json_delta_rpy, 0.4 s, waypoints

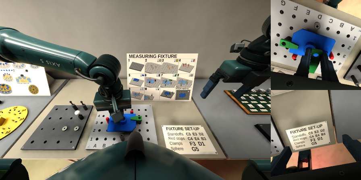R 332 -306 243, 0 0 -100, 0 -100 0, 110. L 302 71 152, 1 0 -100, -11 99 0, 21. Base. Head 0 44. Camera 111 0 478, 72 0 -69, 0 -100 0

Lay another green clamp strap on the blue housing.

{"right": {"position": {"x": 0.1, "y": 0.2, "z": 0.1}}, "left": {"position": {"x": -46.9, "y": -12.2, "z": -52.9}, "rotation": {"roll": 0.0, "pitch": 0.5, "yaw": -5.0}, "grip": 0.00}, "base": {"forward": -0.2, "left": 0.0, "turn_left": 0.0}}
